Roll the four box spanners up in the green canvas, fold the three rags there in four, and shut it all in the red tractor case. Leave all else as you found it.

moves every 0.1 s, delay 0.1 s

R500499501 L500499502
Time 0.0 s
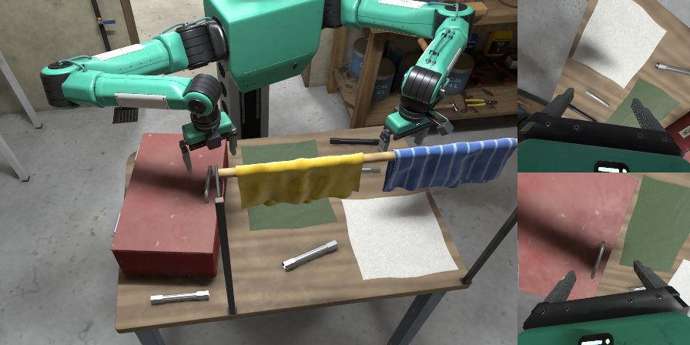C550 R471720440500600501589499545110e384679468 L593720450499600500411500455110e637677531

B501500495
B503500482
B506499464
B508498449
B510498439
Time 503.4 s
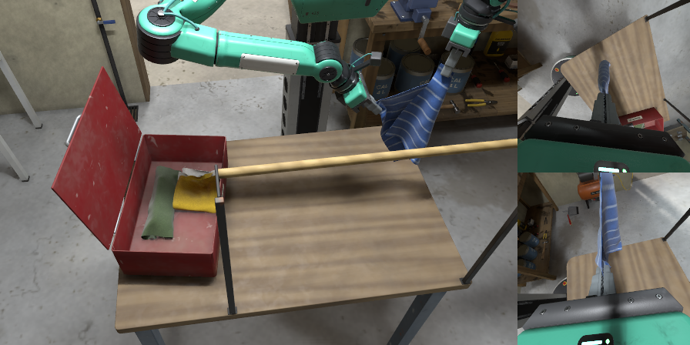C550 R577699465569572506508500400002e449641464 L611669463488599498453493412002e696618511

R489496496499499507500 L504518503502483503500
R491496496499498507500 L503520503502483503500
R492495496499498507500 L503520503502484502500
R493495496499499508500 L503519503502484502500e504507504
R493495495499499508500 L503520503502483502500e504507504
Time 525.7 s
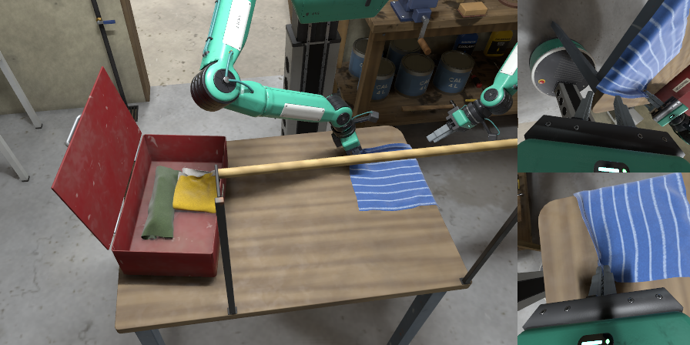C550 R579768489543590506514500401002e476676463 L640765504431573498437439451040e716659559

L505501501488512507500
L504501501487512508500
L504501501487512507500
L504501501488511507500
L503500501488509506500
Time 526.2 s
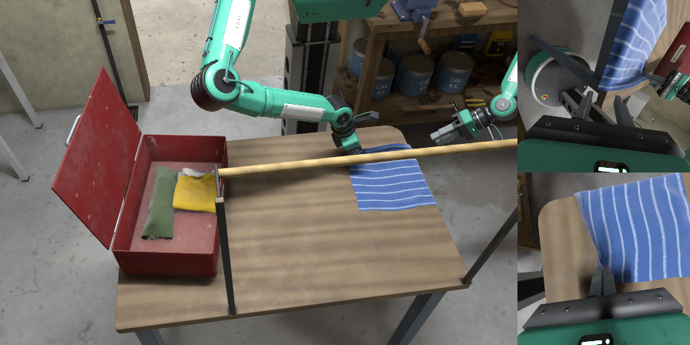C550 R579768489543590506514500401002e476676463 L643766505422562499439423481040e715664562

L502500501491507505500e498504498
L501500501494505503500
L500499500496503501500
hold
L499499501500500500500
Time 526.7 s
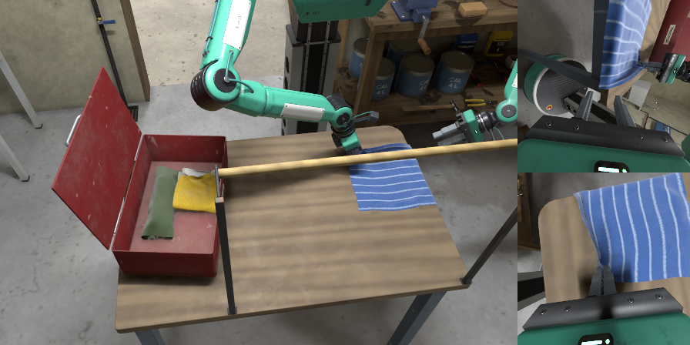C550 R579768489543590506514500401002e476676463 L644766505417556500444417500040e715666562

hold
hold
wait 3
L498499501
hold
hold
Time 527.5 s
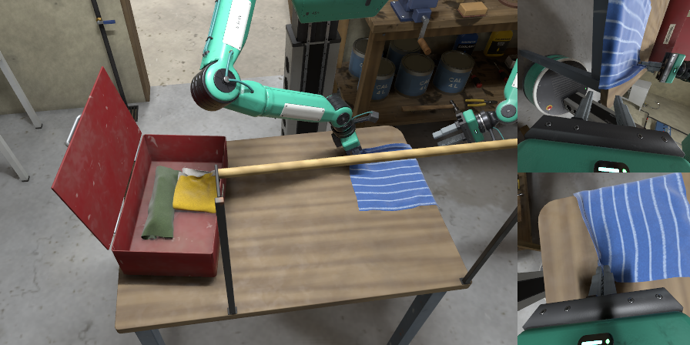C550 R579768489543590506514500401002e476676463 L644766505417556500444417500040e715666562

hold
L496501501500500500503
L493504501500500500510
L488509501
L484513501500500500507
L481515502
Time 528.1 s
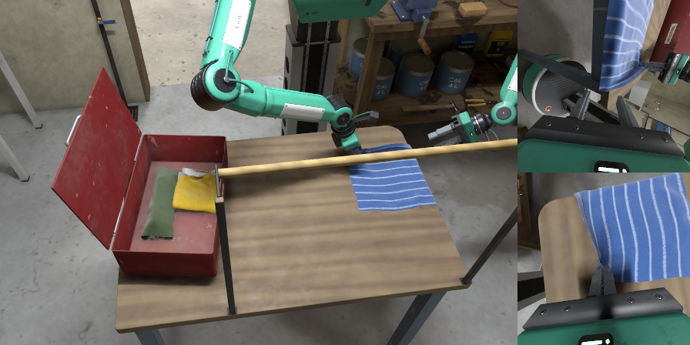C550 R579768489543590506514500401002e476676463 L640769505417556500444417500057e714668561

L481516502500500500506
L481515502
L481513501
L482508501499500499500
L483504501e496506491
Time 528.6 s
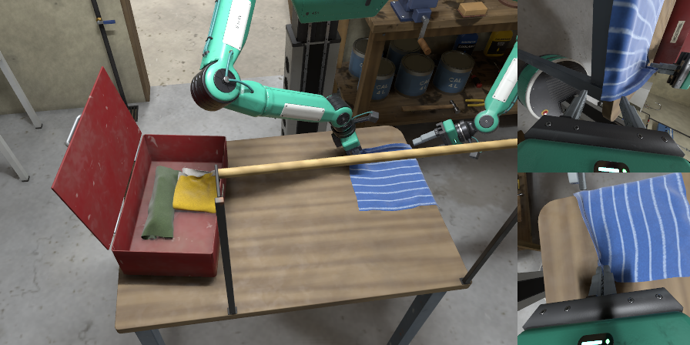C550 R579768489543590506514500401002e476676463 L631777505417555500445417500063e710676557

L485502501
L485500500
L486499500
L487500500
L490500500
